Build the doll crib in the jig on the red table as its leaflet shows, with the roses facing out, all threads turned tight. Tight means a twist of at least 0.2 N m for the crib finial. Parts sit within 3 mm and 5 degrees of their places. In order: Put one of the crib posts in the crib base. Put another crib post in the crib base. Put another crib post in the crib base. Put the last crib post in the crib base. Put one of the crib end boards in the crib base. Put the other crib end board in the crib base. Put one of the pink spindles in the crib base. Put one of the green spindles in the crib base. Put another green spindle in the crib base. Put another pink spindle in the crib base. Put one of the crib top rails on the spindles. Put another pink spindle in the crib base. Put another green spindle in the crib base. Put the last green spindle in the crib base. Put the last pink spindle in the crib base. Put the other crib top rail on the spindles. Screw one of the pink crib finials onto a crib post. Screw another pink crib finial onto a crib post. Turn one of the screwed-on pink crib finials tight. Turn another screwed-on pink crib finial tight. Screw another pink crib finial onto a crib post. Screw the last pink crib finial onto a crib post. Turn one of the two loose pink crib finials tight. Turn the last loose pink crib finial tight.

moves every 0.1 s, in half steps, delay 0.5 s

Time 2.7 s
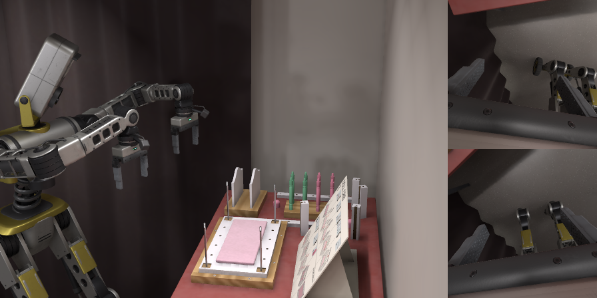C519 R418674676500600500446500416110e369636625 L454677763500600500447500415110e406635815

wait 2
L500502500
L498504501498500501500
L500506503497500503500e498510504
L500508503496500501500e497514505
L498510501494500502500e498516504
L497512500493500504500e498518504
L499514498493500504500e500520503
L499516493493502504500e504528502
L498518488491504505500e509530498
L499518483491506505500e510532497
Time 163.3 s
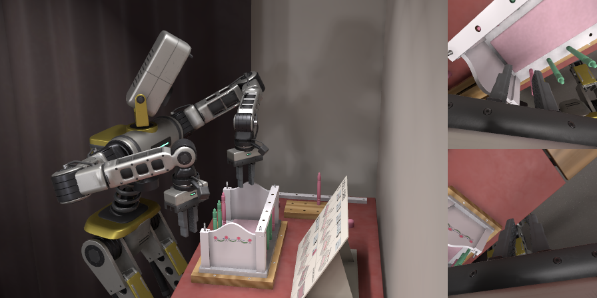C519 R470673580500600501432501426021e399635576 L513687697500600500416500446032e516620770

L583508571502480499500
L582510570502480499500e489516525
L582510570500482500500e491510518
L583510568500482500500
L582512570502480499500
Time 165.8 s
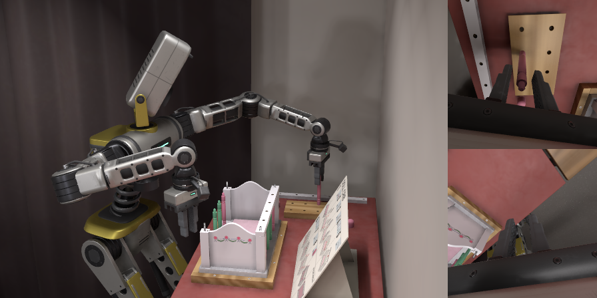C519 R470673581500600501432501426021e399635576 L579714753500600501456500410032e517643784

hold
hold
L500496500
L500484500
L500464500
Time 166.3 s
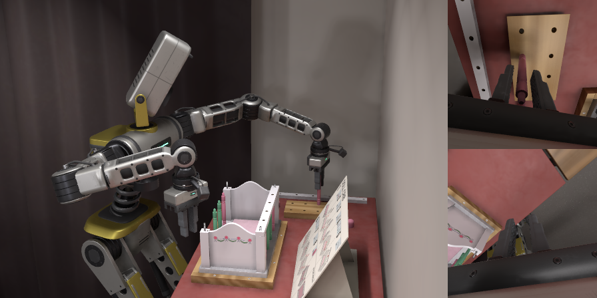C519 R470673580500600501432501426021e399635576 L579717753500600500456500410013e517643784

L499434498
L495410497e491466508
L487398487e488460507
L475400477e487458506
L462406464
L450416453
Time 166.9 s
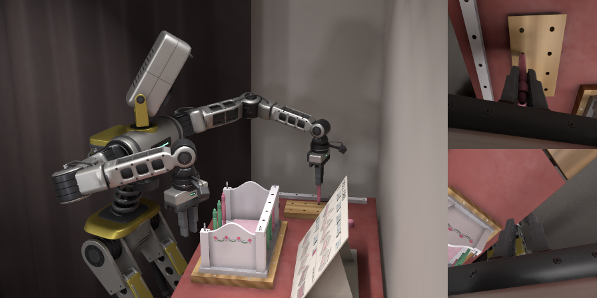C519 R470673581500600501432501426021e399635576 L579709753500600500456500410013e516641785

L442430444
L435442437
L429454431
L427462428e497474490
L424472425e498474486
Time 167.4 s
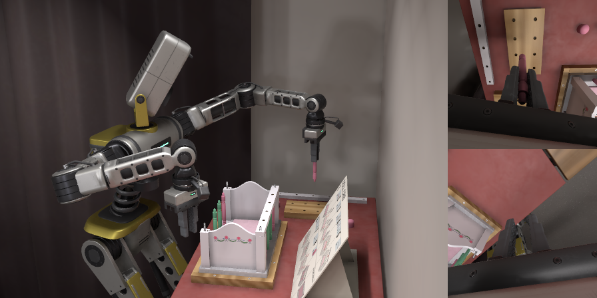C519 R470673580500600501432501426021e399635576 L572683745500600501456501410013e513631787

L423478424e500472479
L423484424498500501500
L423488424
L422496422
L422500422e507472455
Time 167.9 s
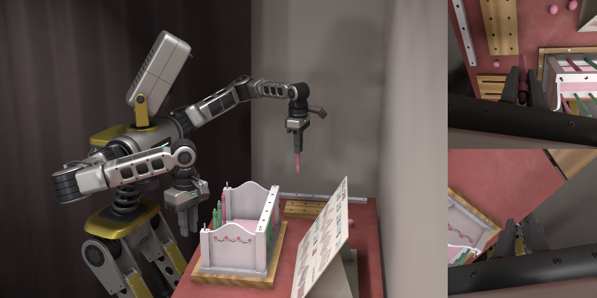C519 R470673580500600501432501426021e399634576 L553671727500600501456501410013e511624785

L422504422e506470448
L421508425e507474442
L421512425e507476437
L423514424e505478431
L423518424e502480425
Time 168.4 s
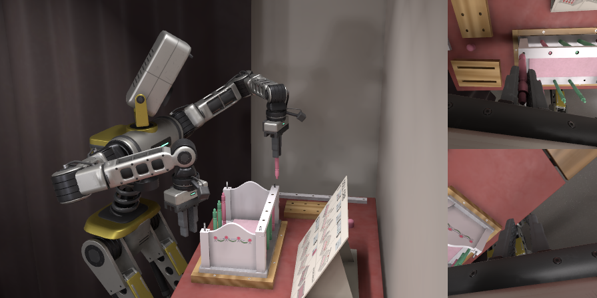C519 R470673581500600501432501426021e399635576 L532669706500600501456501410013e513618775

L424524425e499484420
L424528425e496488417
L426532427e492492413
L427536428e490496410
L428544430e487504409
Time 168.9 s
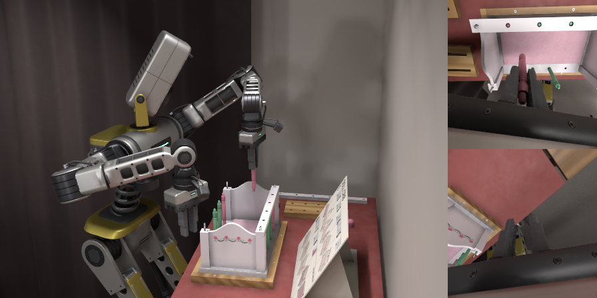C519 R470673580500600501432501426021e399635576 L511672686500600501456501410013e515611757

L431552433e482512410
L437562438e481518415
L449576449
L462586461
L480580480
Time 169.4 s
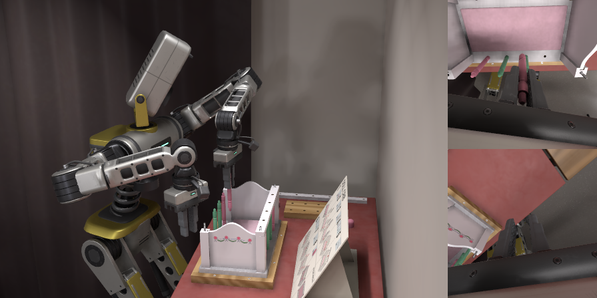C519 R470673581500600501432501426021e399634576 L491681666500600501456501410013e512609733

L495564494
L501546502
L501530502
L500514500
L502504499
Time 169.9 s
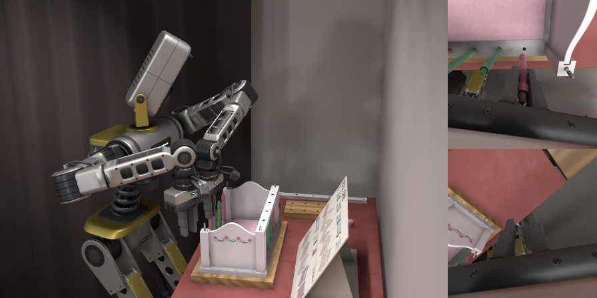C519 R470673580500600501432501426021e399635576 L479701654500600501456501410013e509617713

hold
hold
L503502500
L503504500
L502508499e497498497
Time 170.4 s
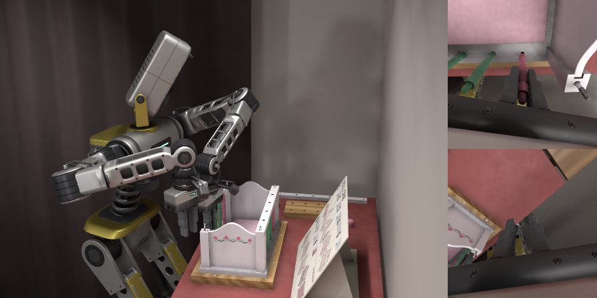C519 R470673581500600501432501426021e399635576 L479708654500600500456500410013e509621711

L500510500
L500512500
L500516500
L500516500
L500514500
hold
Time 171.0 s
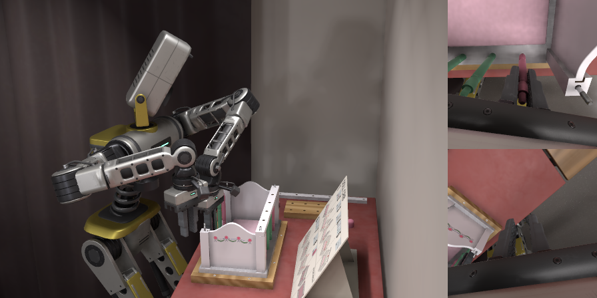C519 R470673580500600501432501426021e399634576 L480710654500600500456500410013e509621711

hold
hold
L500500500
hold
hold
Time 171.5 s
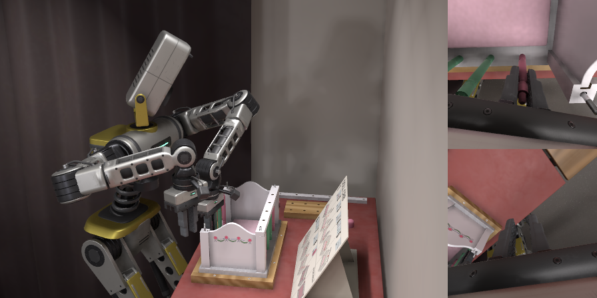C519 R470673581500600501432501426021e399634576 L480712654500600501456500410013e509623710

hold
L500500500500500500514
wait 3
L500496500
L500482500
L500458500500500500516
L501428502
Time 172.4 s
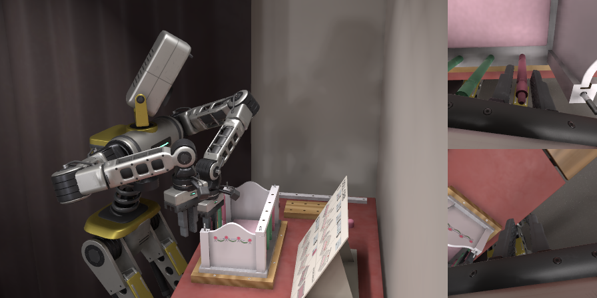C519 R470673580500600501432501426021e399635576 L480712654500600501456500410027e509623710

L509408511499500498500
L528410534e506452560
L549428555500498497500
L562450571499496496500
L568470578499494496500
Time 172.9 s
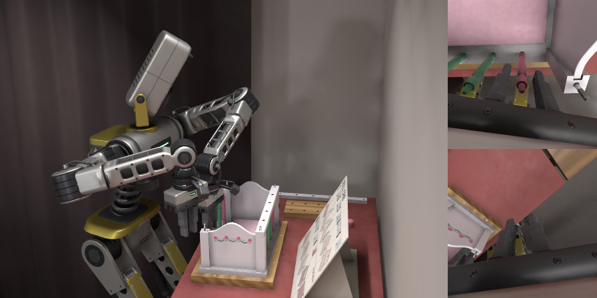C519 R470673580500600501432501426021e399635576 L480704654500600500456500410043e509619713

L572482583499494496500e518494602
L575490586500496494500e511500603
L573496587500496494500e508508603
L573500585499496496500e504516601
L573502585499496496500
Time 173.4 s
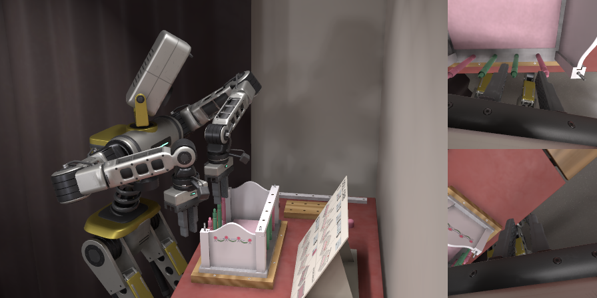C519 R470673580500600501432501426021e399634576 L492686669503600499458500409043e513610735

L573506585500494494500
L573510585500494494500
L573512585500496494500e484534587
L573514585499496496500e477534582
L573516585499496496500
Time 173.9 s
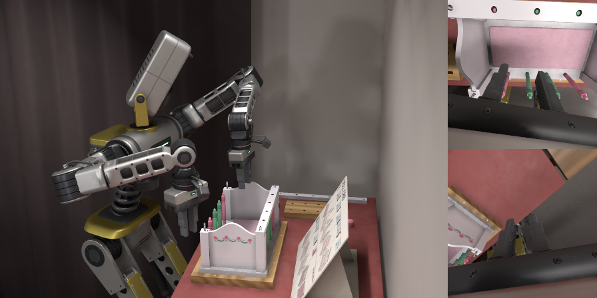C519 R470673580500600501432501426021e399634576 L512685692507600497462500408043e515613763

L575518583500494494500e480556569
L575520583500494494500
L572522583500496494500
L571524581498496494500
L571526581498496494500
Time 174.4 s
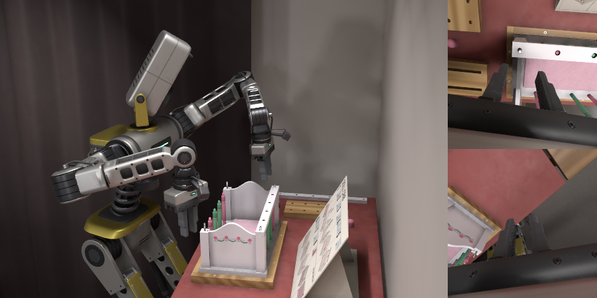C519 R470673580500600501432501426021e399635576 L531689715511599496466500406043e510623787

L572530583499494496500
L571532581500494494500
L570534580500496494500
L570536580498496494500
L568540578498496494500
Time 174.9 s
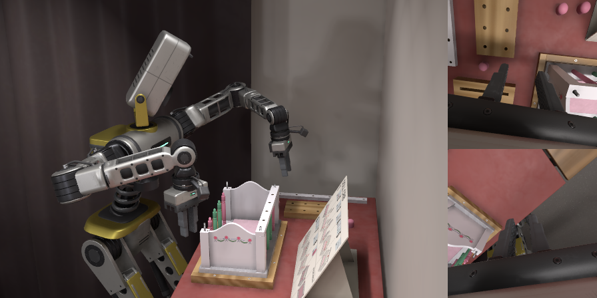C519 R470673581500600501432501426021e399635576 L551695737516599495470500405043e503636801

L567546577499496496500
L566552573499496496500
L562560568498496494500
L556570560
L543580545499498496500
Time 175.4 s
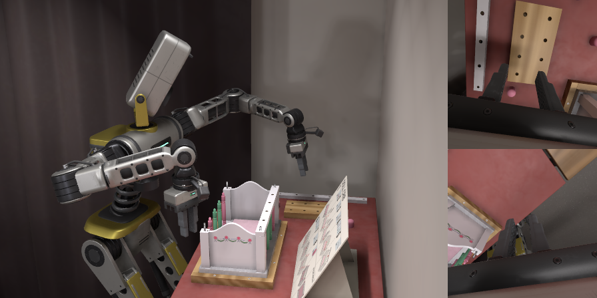C519 R470673581500600501432501426021e399635576 L569705759520598495474500403043e500643804

L529582528
L515566511499498498500
L504540499
L500518497
hold
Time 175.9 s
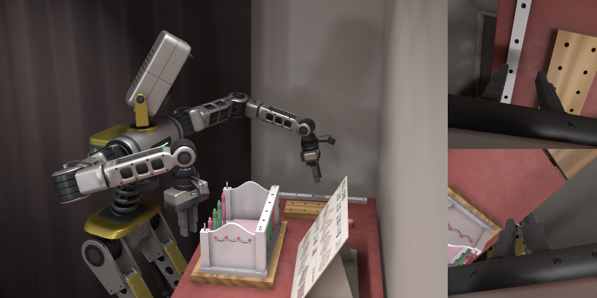C519 R470673581500600501432501426021e399634576 L584722777523597494477500403043e506647800

hold
L502512496
L503524495
L503532497
L500530500
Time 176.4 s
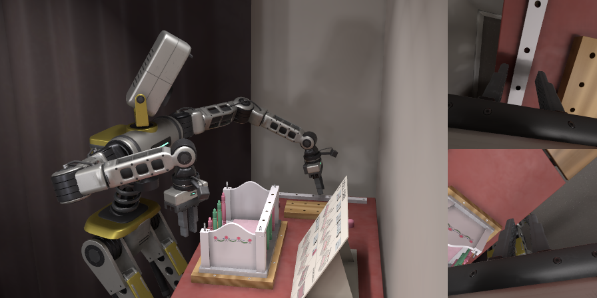C519 R470673580500600501432501426021e399634576 L586732779524597494477500403043e508650797

L500518500
hold
hold
L500500500500500500460
L500500500500500500460
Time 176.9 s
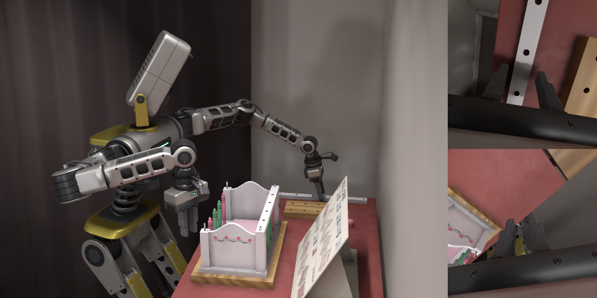C519 R470673580500600501432501426021e399634576 L586738778524597494477500403043e510652795

L500500500500500500468
hold
L500498500
L500482500
L499460498
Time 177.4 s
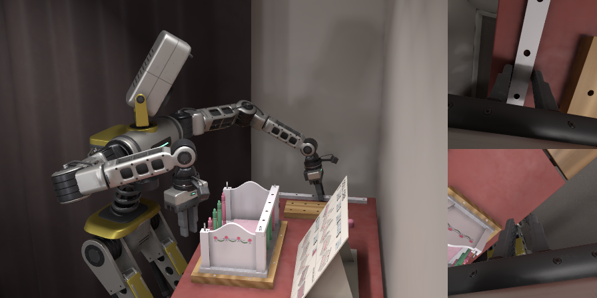C519 R470673581500600501432501426021e399634576 L586739778524597494477500403025e510653794

L491430492500504500500
L480408483503508500500
L468400472504514502500
L458404459505520503500e471476527
L446412448504524505500e477482522
L438422442504528505500e477486519
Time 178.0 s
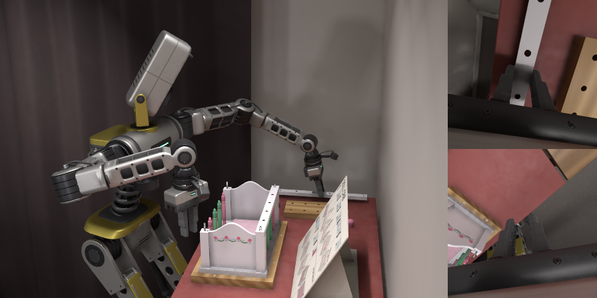C519 R470673581500600501432501426021e399634576 L586731777524597494476500403025e508650797

L433434436505532503500
L428440430507534505500
L424448428505534506500
L423454426505536506500
L420458423505536506500
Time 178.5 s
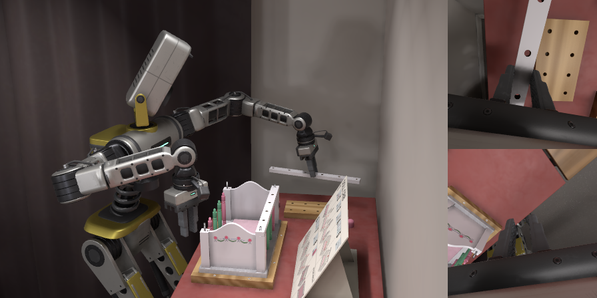C519 R470673580500600501432501426021e399634576 L574706766521598493459503409025e500644805

L420462421505538506500
L419468419502538506500e517474480
L418470420502540506500e521470475
L416472419502540506500e526468468
L416478419502540506500e529466460
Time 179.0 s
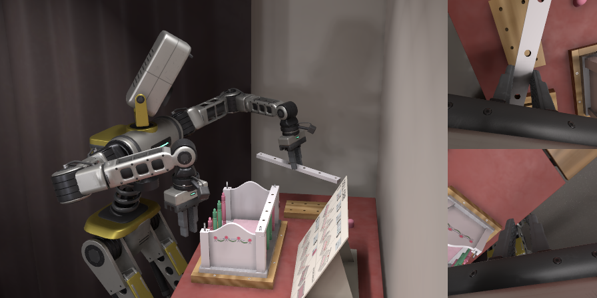C519 R470673581500600501432501426021e399635576 L554692747515599493432505427025e499642805

L416480419502538506500e531462453
L415482420502538506500e533464446
L416484419500540506500e532462439
L416486419500540506500e532462432
L416488419500540506500e529460423
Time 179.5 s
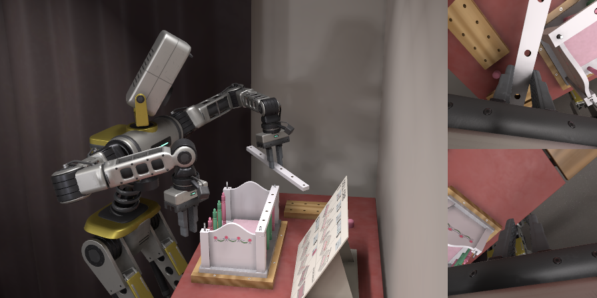C519 R470673580500600501432501426021e399634576 L533685726508599492410504456025e505634798

L416492419500540506500e527464417
L416492419497540505500e522468411
L415494417497538505500e518472404
L415498417497538505500e513476398
L416500419497540505500
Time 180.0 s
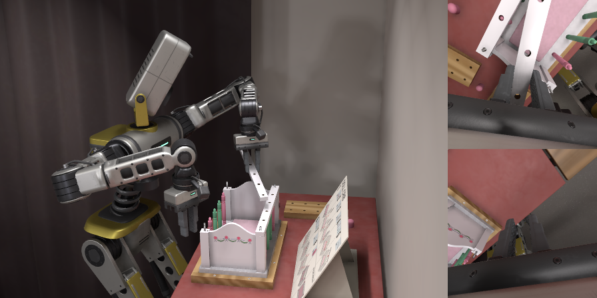C519 R470673581500600501432501426021e399634576 L511680704501600492400501490025e514624781

L419502422495538504500
L427508428495534504500
L445510447495526504500
L466512466497516503500
L484508484
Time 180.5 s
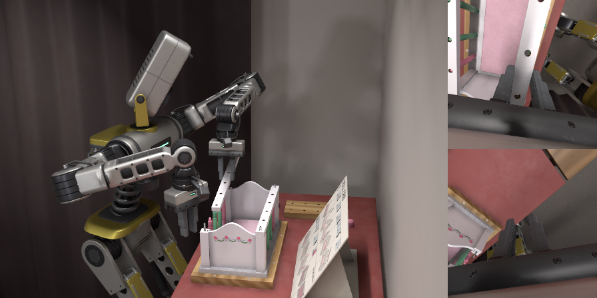C519 R470673580500600501432501426021e399635576 L489679683495599491403497526025e518617755

hold
hold
hold
B500500502
B500500510
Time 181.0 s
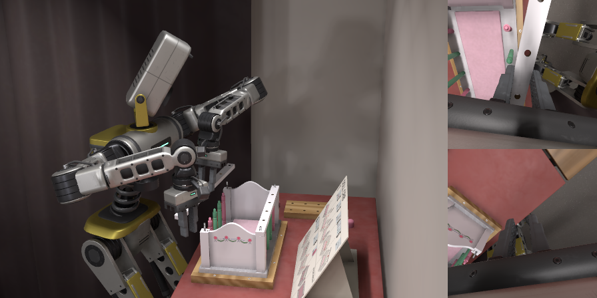C519 R470673580500600501432501426021e399635576 L476682671491599490411496545025e518617738

B500500521
R501500502 B500500532
B500500541
R501500502 B500500550
R501500502 L501500502 B500500559
B500500567
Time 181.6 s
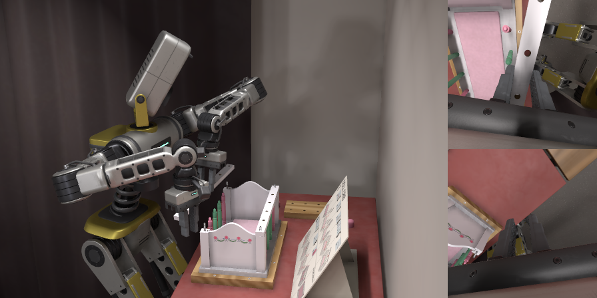C519 R472673581500600501434501425021e403635575 L477682672491599489410496543025e517617741

R501500502 B500500572
B500500576
B500500579
B499500581
B499500581
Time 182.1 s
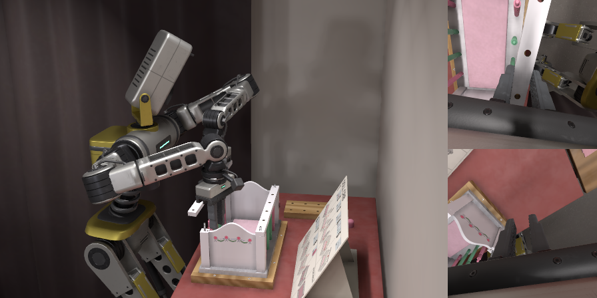C519 R493673594500600501448501414021e429634576 L482682683493599488404496526025e508617760

L498498501 B500500579
Le497492500 B500500575
B500500571
R500500500 B500500565
R500500500 B500500558
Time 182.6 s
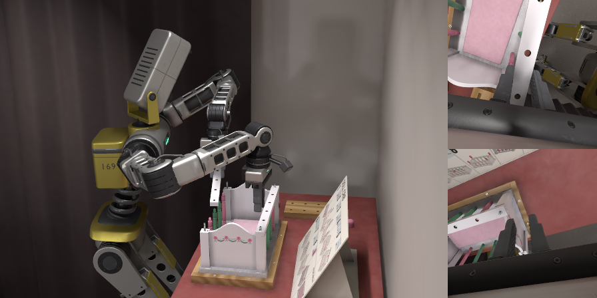C519 R522673621500600501475501403021e466634585 L485682704497599486400496497025e487617785

L502500499 B500500549
B500500540
R499500498 B500500530
R500500497 B500500519
B500500508
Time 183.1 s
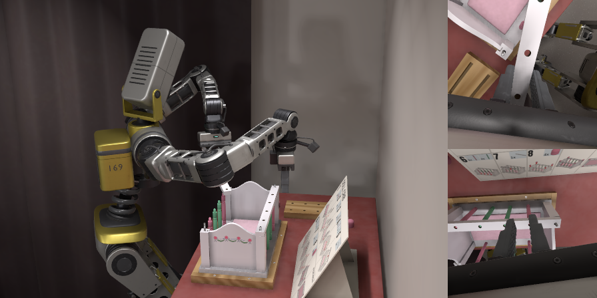C519 R540673652499600501502501400021e494634602 L482682722501599486404496471025e464616800

R500500497 L500498497
hold
hold
hold
L501500486500504500500
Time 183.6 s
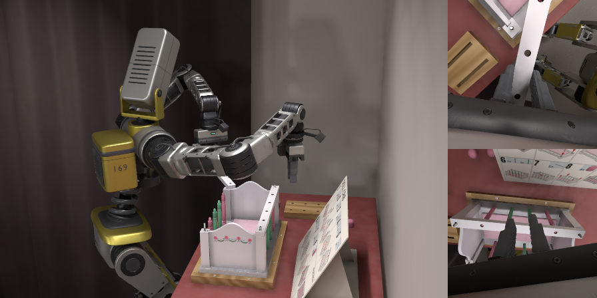C519 R545673667499600501514501401021e504634610 L480682730502599486408496460025e454616804

L503500469499510498500
L505502441497520500500
L506502417494528500500
L507504400493534498500e549508422
L508504394495536497500e546510415
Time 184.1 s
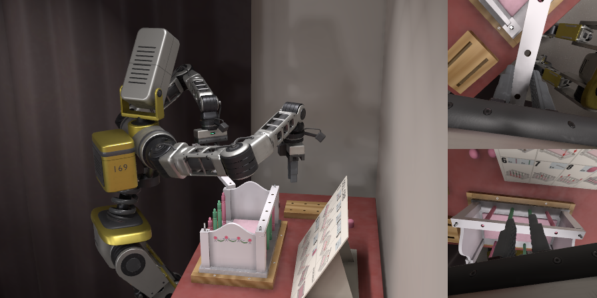C519 R545673666499600501513501401021e504634609 L480681729502599486408496460025e455616803

L507506393495536497500e543516412
L509510393492536496500e538522411
L509514396492536496500e530526412
L509518401492532496500e523528415
L507522424493524495500
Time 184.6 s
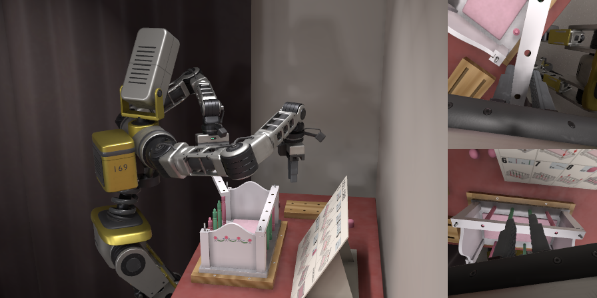C519 R545673666499600501513501401021e504634609 L482682709499598482402496483025e467618786

L504528452495516497500
L503528479
L502524496
L500514500
hold
